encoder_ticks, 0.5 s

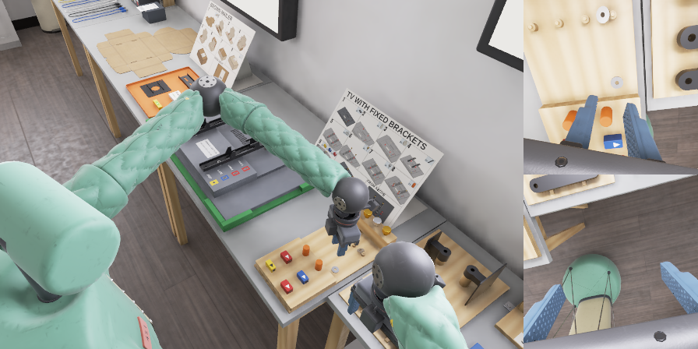R joints 104 68 -79 134 -70 103 -111, 519 -296 289, 0 0 -100, 0 -100 0, 110. L joints 98 28 -99 108 94 -83 59, 700 -18 103, 0 1 -100, -35 -94 -1, 31. Torso joints 574. Camera 161 -462 1019, 39 61 -69, 84 -54 0
3228,2820,1144,3569,1249,3219,780,110,3160,2366,923,3277,3121,1103,2715,31,574

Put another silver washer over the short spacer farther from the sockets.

3228,2820,1145,3570,1250,3219,780,110,3116,2349,892,3269,3071,1143,2741,31,574
